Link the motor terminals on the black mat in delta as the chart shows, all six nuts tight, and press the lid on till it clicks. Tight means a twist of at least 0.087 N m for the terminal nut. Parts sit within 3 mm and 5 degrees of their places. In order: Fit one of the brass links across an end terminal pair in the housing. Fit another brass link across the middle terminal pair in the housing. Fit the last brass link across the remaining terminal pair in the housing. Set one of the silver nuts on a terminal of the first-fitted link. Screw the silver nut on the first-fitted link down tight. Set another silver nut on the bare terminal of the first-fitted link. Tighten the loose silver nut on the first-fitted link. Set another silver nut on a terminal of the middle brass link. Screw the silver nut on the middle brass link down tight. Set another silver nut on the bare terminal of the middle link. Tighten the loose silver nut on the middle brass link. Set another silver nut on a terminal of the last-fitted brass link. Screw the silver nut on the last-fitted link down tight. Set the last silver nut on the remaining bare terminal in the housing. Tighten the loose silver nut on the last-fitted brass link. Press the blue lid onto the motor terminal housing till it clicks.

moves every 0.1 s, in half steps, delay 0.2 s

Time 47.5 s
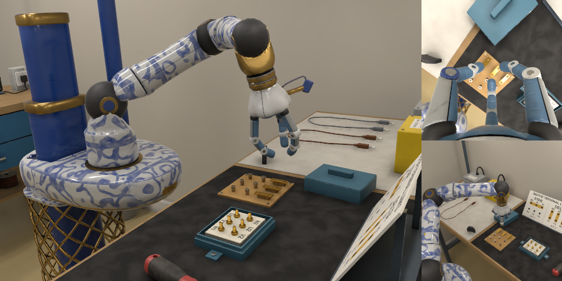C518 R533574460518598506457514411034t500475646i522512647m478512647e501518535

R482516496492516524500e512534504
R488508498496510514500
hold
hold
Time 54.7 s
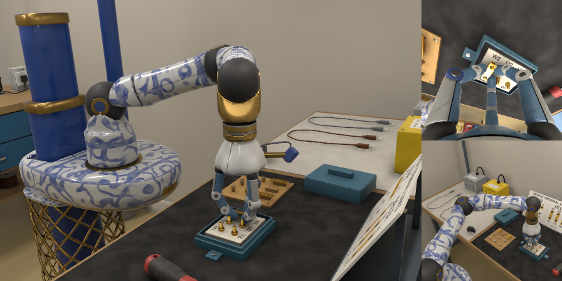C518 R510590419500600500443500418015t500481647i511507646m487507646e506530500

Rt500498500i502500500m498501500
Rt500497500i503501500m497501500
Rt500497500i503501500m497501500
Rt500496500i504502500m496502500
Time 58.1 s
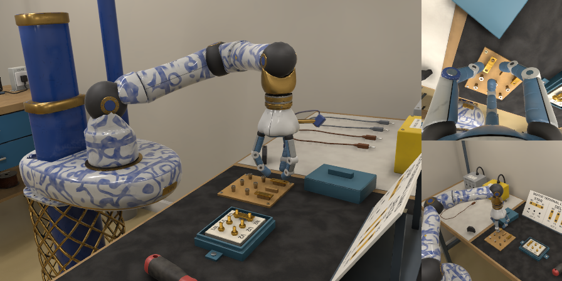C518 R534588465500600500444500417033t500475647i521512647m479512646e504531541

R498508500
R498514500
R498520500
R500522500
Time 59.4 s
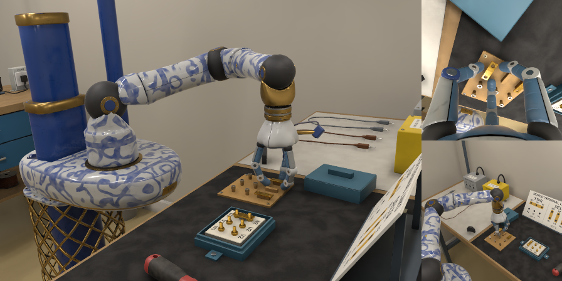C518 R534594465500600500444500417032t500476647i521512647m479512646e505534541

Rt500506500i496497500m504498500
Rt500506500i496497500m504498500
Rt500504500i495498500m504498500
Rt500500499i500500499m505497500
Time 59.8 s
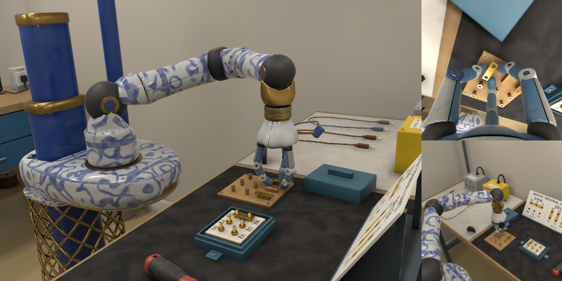C518 R534594465500600500444501417022t500482647i516509647m483510647e505534541

hold
Rm505496499
Rt500505498i496497498m503498498
Rt500508497i493496497m505497497
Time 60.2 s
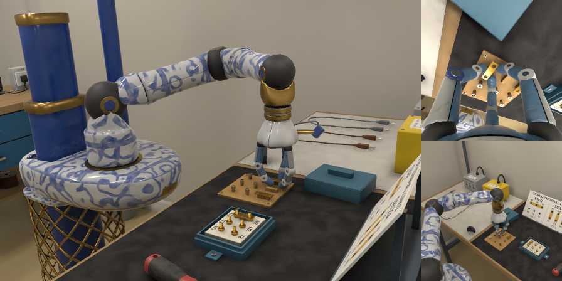C518 R533594465500600500444500417019t500481647i516509646m487508647e505534541

Rt500507498i494496498m503498498
Ri497497499m502497498
Rm502496498
Ri499496499
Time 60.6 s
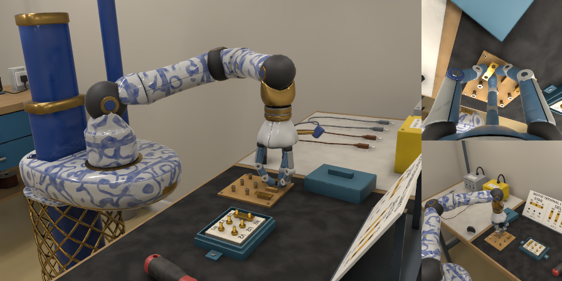C518 R534594465500600500444500417014t500482647i512508645m489508646e505534541

hold
Rm501495499
R500500498
R500494498
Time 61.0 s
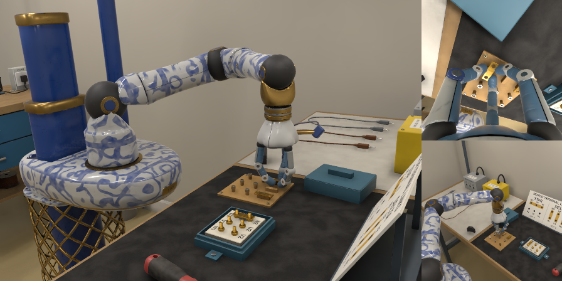C518 R534594465500600500444501417014t500482647i512508645m489508646e505534541

R498484498
R496470496
R490458482
R478452460i500496499m500496499e502478468
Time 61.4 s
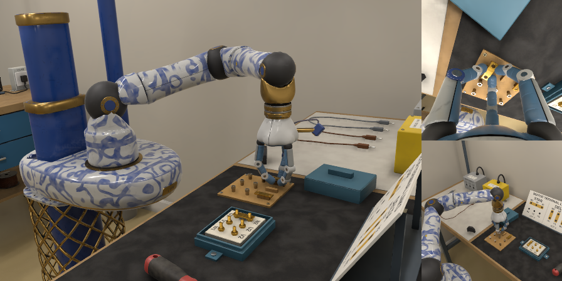C518 R533591465500600500444500417014t500482647i512508645m489507646e504532541

R465460436e507480450
R455476418e509484434
R449490407e509488426
R447498403e509498418
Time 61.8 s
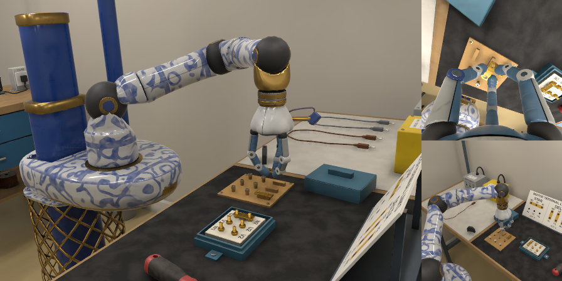C518 R527583453500600500444500417015t500482647i512508645m488507646e506528531

R447500405e505498418
R447500405e499496416
R447500405e495498414
R449500407e491500414
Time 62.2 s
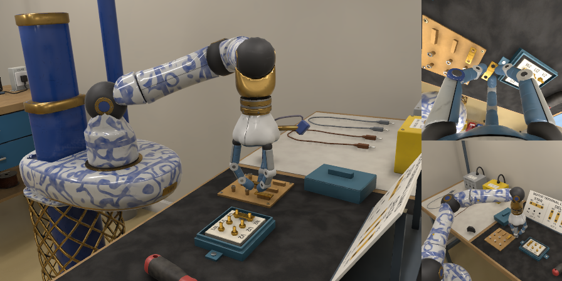C518 R516583433500600501444501417015t500482647i512508645m488507646e507527513

R455500418e487498424
R465502438498500500500e489502442
R476506460
R490510482
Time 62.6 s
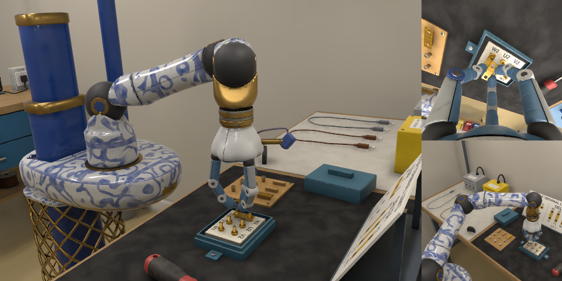C518 R506583416500600501444501417015t500482647i512508645m488507646e504527497

R498510494
hold
hold
hold
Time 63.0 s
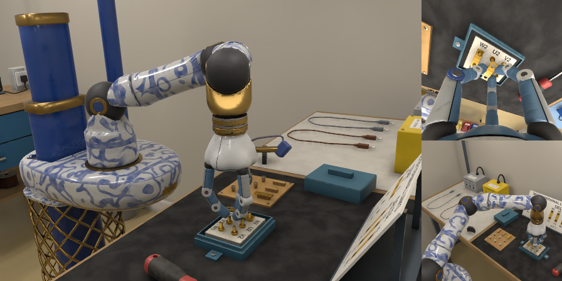C518 R505585413500600500444500417015t500482647i512508645m488507646e504528495

R500502502500496500500
R498506502500494500500
R498510502
R500514502500498500500
R500516502
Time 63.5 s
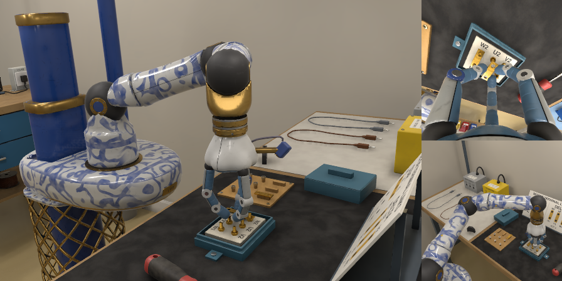C518 R505586414500600500446500416015t500482647i512508645m488507646e504528495

R500514500
R500510498
R500508500i497498499m504497498
hold
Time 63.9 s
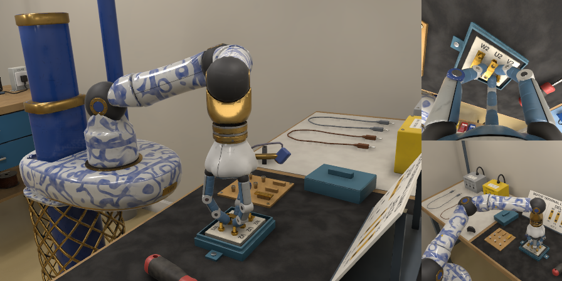C518 R505589414500600500447500415012t500484646i512506645m488506646e504529495

Rt500501500i498501500m502500499
R500500500
hold
hold
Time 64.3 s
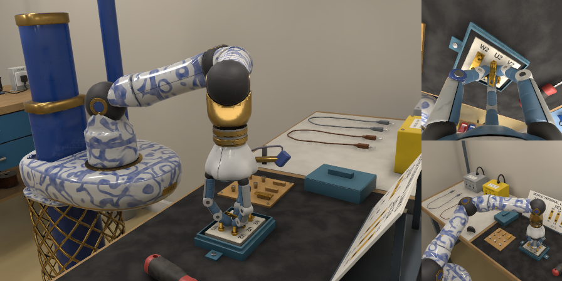C518 R505590414500600500447500415006t500488645i510506644m491505644e505529495

Rt500499500i501500501m499500501
Rt500496500i504502501m495503501
Rt500491501i508504502m491505502
Rt500491501i509505501m490506502
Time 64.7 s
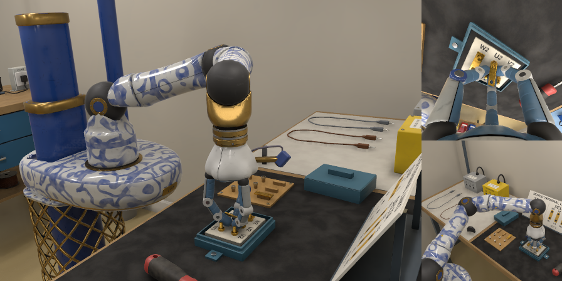C518 R505590414500600500447500415007t500487645i510506645m491505644e505529495

Ri507504501
Rt500496501
Rt500496501
R500500500m499501500
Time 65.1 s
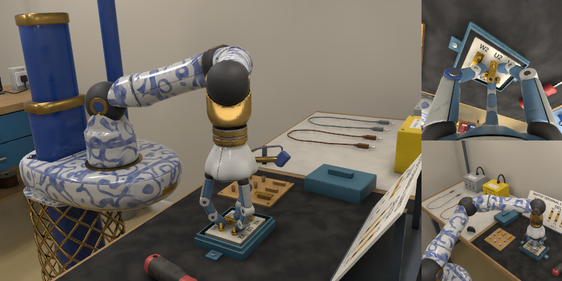C518 R505590414500600500447500416026t500480646i519511646m481511646e505529495

Rt500495501m499501500
Rt500495502
Rt500495502
Rt500494502
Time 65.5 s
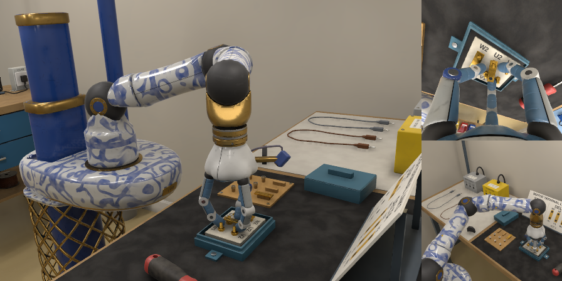C518 R505590414500600500447500415027t500479645i519511646m480511646e505529495

Rt500494502i501502501
R500500502500500498500
R500498502498500492500t500493503
R498494502498500486500e498490504
R498492502498500482500
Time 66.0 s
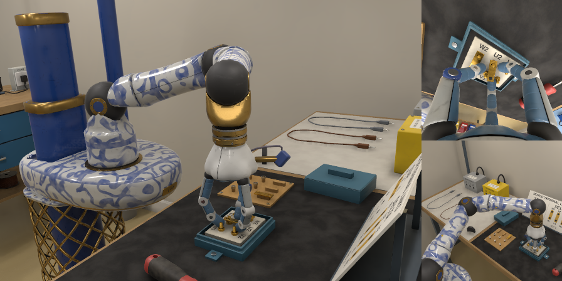C518 R505589414501600500446500416028t500479646i520511647m480511646e504528496

R498494502498500482500t500493502
R498494502498500484500i500499499
R498496502498500488500t500495501m500499500
Rt500497500
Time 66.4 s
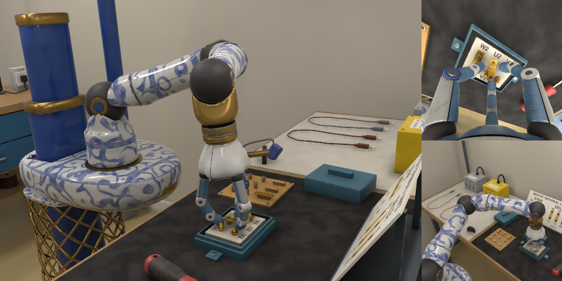C518 R505588414513599498447506416031t500476648i520512647m480512646e503525496

Rt500499500
Rt500504499
Rt500505499m501500500
hold
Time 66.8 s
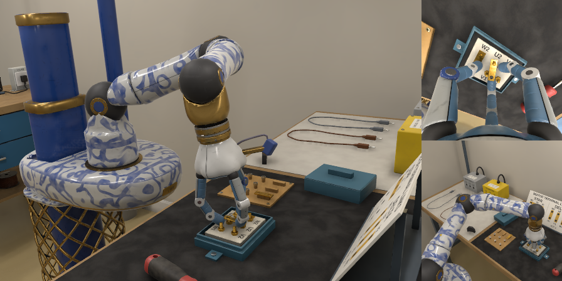C518 R505588414517598498447507415033t500472648i520511646m480511647e503524497

hold
hold
R500498500500504500500
R500496500500508500500
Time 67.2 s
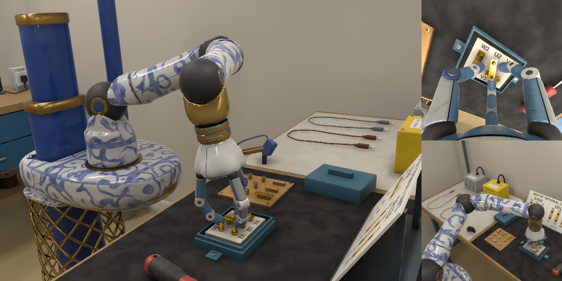C518 R505588414517599498447507416030t500477647i520511646m480511647e503524497

R502496502500512500500
R502498504500514500500
R502500504500516500500
R500500502500516500500
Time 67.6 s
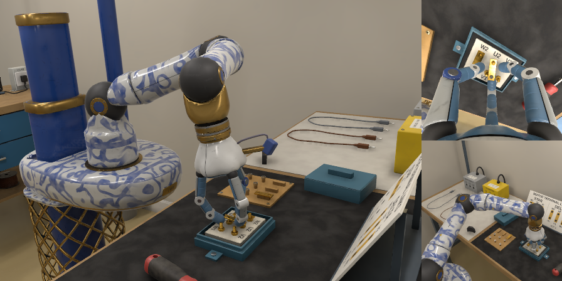C518 R505587414517599497442507419030t500477647i520511646m480511647e503524498

R500500502500516500500e504508504
R500500502500514500500
R500500502500508500500
hold
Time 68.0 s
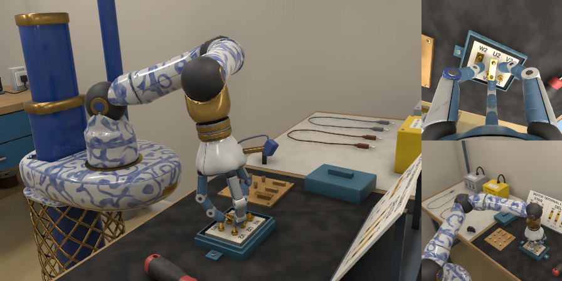C518 R505587415516599495433507426030t500477647i520511646m480511647e504525499

hold
R502500500500506500500
R502500502500512500500
R500500502500516500500
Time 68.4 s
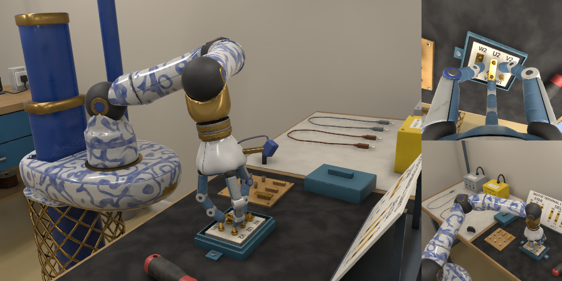C518 R505587415516599494431507428030t500477647i520511646m480511647e504525500

R500500502500516500500
R500500502500516500500
R502500502500514500500
hold
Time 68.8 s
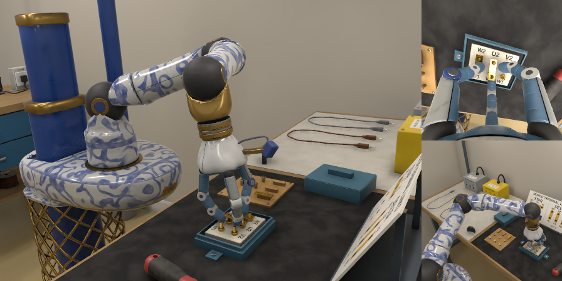C518 R505587415516599493423507436030t500477647i520511646m480511647e505526501

hold
hold
R500500502500504500500
R498500502500506500500
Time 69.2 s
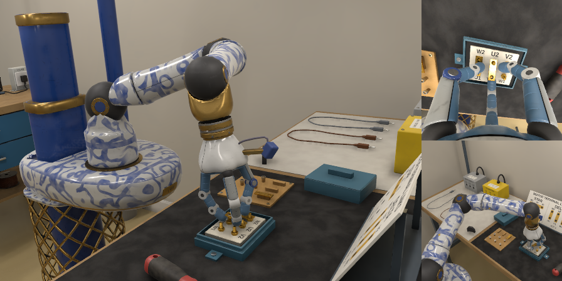C518 R506587415515599492420507440030t500477647i520511646m480511647e505526502

R498500502
R498500502
R496500502e502506500
R496500502
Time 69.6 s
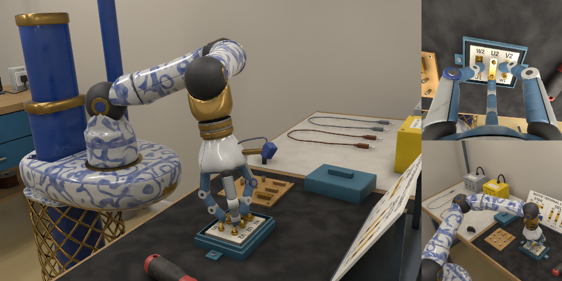C518 R505588416515599491419507442030t500477647i520511646m480511647e505526502

R496500502
R496500502
hold
hold
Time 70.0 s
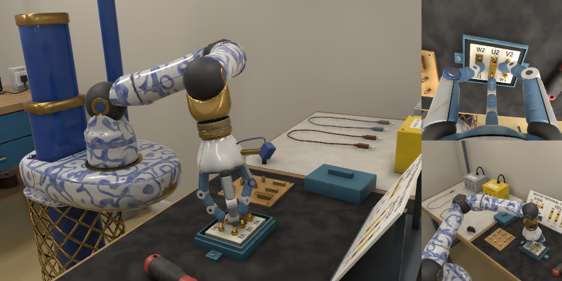C518 R504588416515599491419507442030t500477647i520511646m480511647e505526503

hold
R500494500t500498500i501501501m498501500
R500488502
R504478506500498500500i501501500
R510474516500492502500
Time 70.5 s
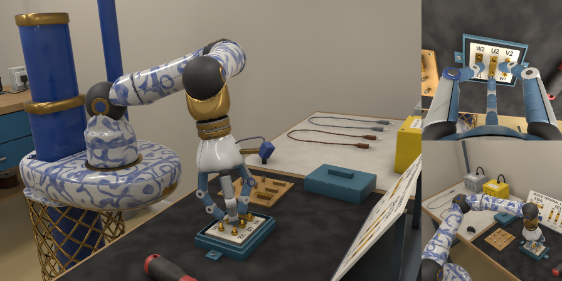C518 R504587416515598491419507442032t500476647i521512647m479512647e505526503

R522480538502484506500e504496532
R535492562502478508500e507502554
R547498580504476512500e507506570
R553500591504476516500e505508574
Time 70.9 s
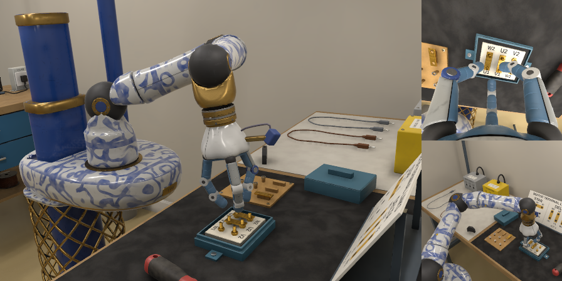C518 R509583424512599493425505434033t500475647i521512646m478512647e505524509

R555502593506476516500e501508574
R551504587506476514500e499510564
R537512566506478510500e500512544
R524520544506482506500
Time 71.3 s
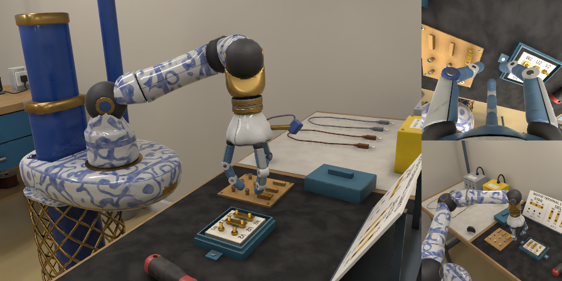C518 R519583443503600498437500422033t500475647i521512646m478512647e506526525

R512522520504490502500
R506518506
R500510500
hold
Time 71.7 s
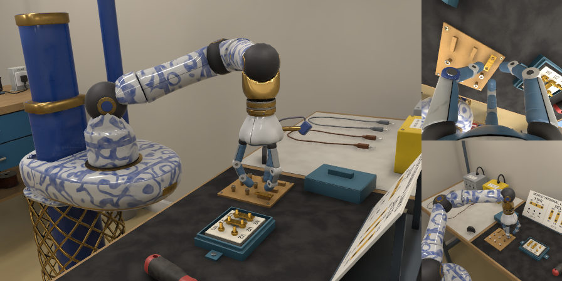C518 R523587449500600500444500417033t500475647i521512646m478512647e506528528

hold
hold
R500502498
R500508498500498500500
R500514500
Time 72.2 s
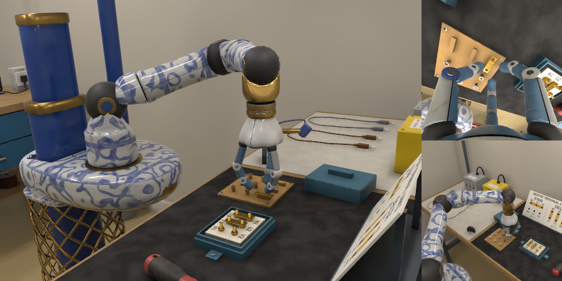C518 R523588449500600500444500417033t500475647i521512646m478512647e506528528

R500520500
R500522500
R500522500
R500516500
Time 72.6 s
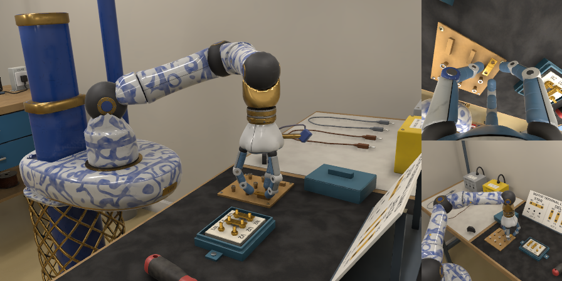C518 R523592449500600500445500417033t500475647i521512646m478512647e507530528

R500510500
hold
hold
hold
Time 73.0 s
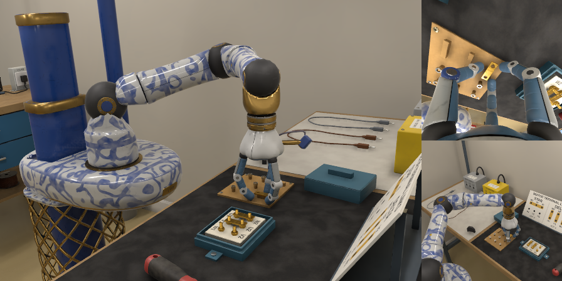C518 R523594449500600500445500417033t500475647i521512646m478512647e507531528

R500502500t500506500i496498500m504498500
hold
Rt500506500i496498500m504497500
Rt500506500i496498500m504497500
Rt500506500i496498500m504497500
Rt500504500i496497500m505498500
